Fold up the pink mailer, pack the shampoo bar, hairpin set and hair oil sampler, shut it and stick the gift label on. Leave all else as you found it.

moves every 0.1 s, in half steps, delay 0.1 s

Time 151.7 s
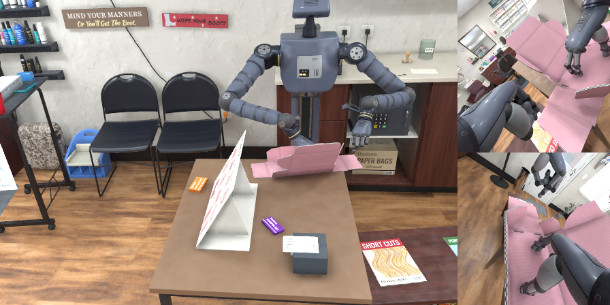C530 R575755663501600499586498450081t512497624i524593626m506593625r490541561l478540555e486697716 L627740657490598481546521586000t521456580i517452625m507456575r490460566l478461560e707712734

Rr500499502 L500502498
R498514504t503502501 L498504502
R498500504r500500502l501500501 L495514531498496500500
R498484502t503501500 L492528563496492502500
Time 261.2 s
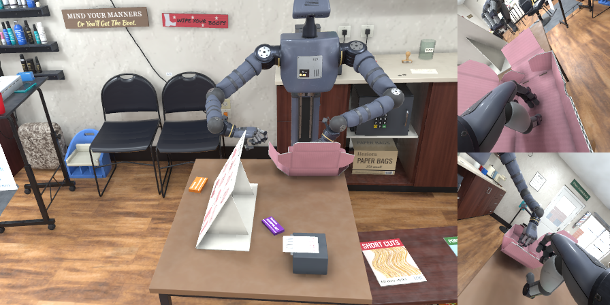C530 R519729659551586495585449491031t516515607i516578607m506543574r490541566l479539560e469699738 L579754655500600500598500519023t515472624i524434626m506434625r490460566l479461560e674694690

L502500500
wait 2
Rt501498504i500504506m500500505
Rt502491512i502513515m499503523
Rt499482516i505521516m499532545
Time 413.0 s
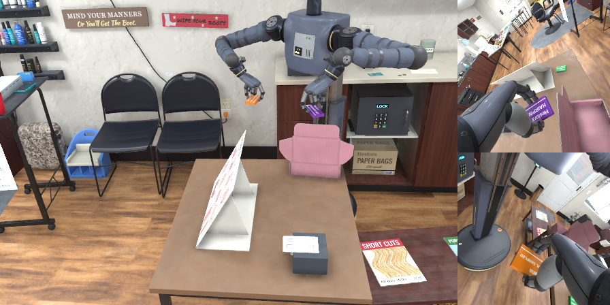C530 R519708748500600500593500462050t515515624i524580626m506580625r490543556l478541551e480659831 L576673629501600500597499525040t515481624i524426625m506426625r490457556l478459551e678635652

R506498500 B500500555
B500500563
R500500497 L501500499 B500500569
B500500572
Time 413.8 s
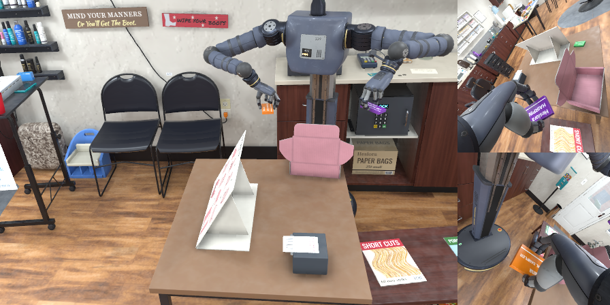C530 R536707716500600500600500502050t515515624i524580626m506580625r490543556l478541551e467659777 L637673630500600500579500561040t515481624i524426625m506426625r490457556l478459551e720635691

B500500550
B500500539
L496498501 B500500526
R499500502 B500500512
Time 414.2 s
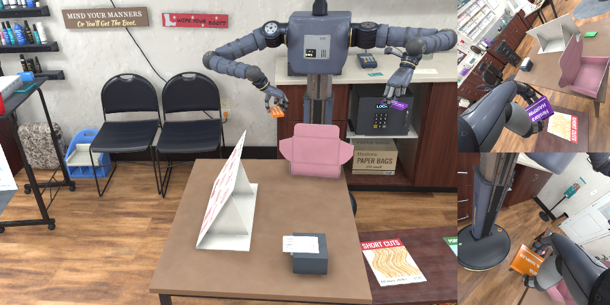C530 R544708708500600500599500515050t515515624i524580626m506580625r490543556l478541551e467659760 L654673636500600500571500570040t515481624i524426625m506426625r490457556l478459551e729635706

R497500503 L496500499
hold
hold
hold
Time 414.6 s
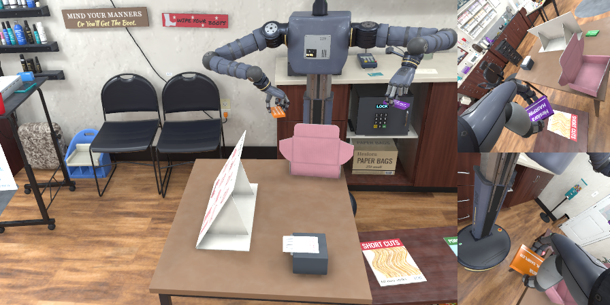C530 R543708708500600500599500515050t515515624i524580626m506580625r490543556l478541551e467659759 L654673636500600500571500571040t515481624i524426625m506426625r490457556l478459551e729635707

hold
L500502500
R500510500e500510500 L500510500e500510500
R500526500e500526500 L500524500e500526500
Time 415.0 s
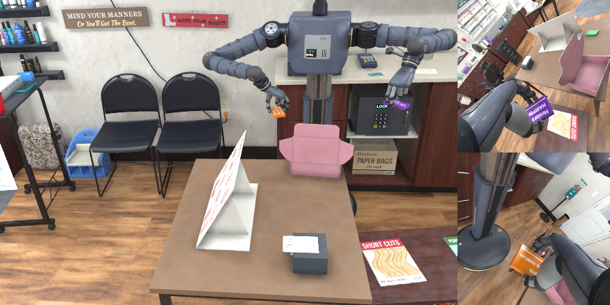C530 R544708708500600500599500515050t515515624i524580626m506580625r490543556l478541551e467660760 L654674636500600500571500571040t515481624i524426625m506426625r490457556l478459551e729635706

R500538500e500538500 L500536500e500536500
R500548500e500542500 L500548500e501540502
R500550500e501544502 L500550500e501542502
R500542500e501542502 L500544500e500542500
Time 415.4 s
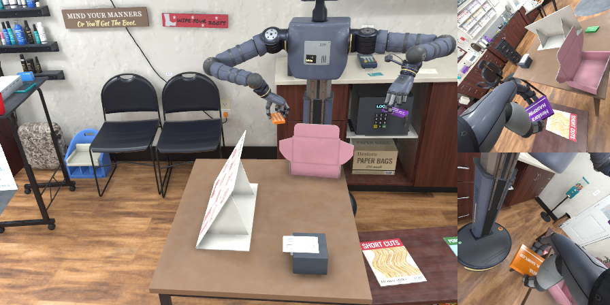C530 R543719708500600500599500515050t515515624i524580626m506580625r490543556l478541551e467669760 L654684636500600500571500571040t515481624i524426625m506426625r490457556l478459551e729644707

R500536500e500538500 L499538502e500538500
R500536500e500536500 L501534502e500536500
R500532500e500534500 L500530500e500534500
R500530500e498532501 L500532500e500534500
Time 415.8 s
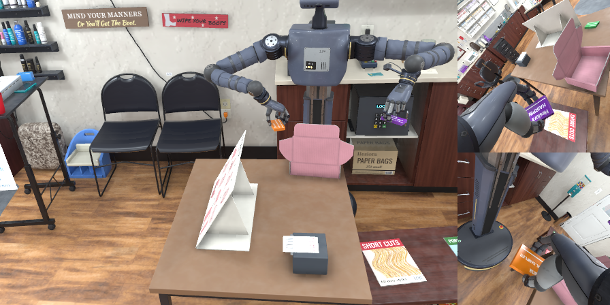C530 R543727708500600500599500515050t515515624i524580626m506580625r490543556l478541551e468677760 L654692636500600500571500571040t515481624i524426625m506426625r490457556l478459551e729652707

R501534502e498536501 L500536500e500536500
R501538502e500540500 L500536500e500540500
R500532500e500538500 L500530500e499540498
R500516500e498524499 L500518500e499528498
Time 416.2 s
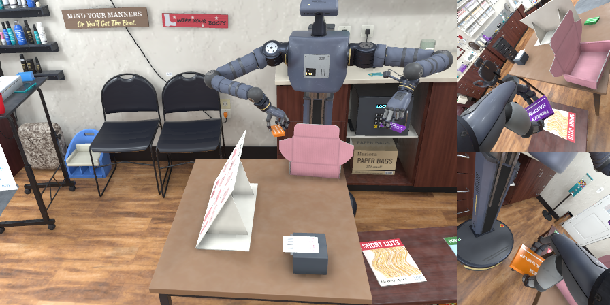C530 R544735708500600500599500515050t515515624i524580626m506580625r490543556l478541551e467685760 L654700636500600500571500571040t515481624i524426625m506426625r490457556l478459551e729661707

R500504500
hold
hold
hold
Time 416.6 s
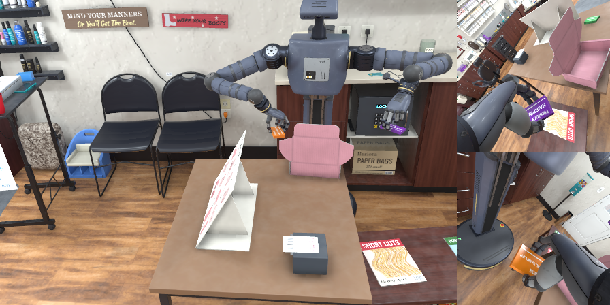C530 R544735708500600500599500515050t515515624i524580626m506580625r490543556l478541551e467686759 L654700636500600500571500571040t515481624i524426625m506426625r490457556l478459551e729662706

hold
R517482472500504500500 L485516506500514500500
R536466442500508500500 L470528512500530500500
R547474423500510500500 L468534511500534500500
R550490418500512500500 L469534509500534500500
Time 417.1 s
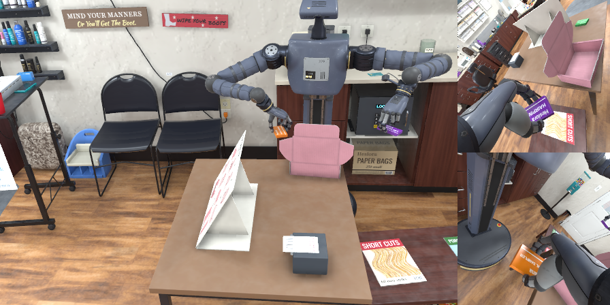C530 R548730700500600500599500511050t515515624i524580626m506580625r490543556l478541551e471690747 L650704637500600500580500560040t515481624i524426625m506426625r490457556l478459551e728663704

R552498417500512500500 L466534512500534500500
R550498420498512501500 L464532514500534500500
R550500420498512501500t500515498m501492498 L466532514501534502500
R552500417499514498500 L468532511501534502500
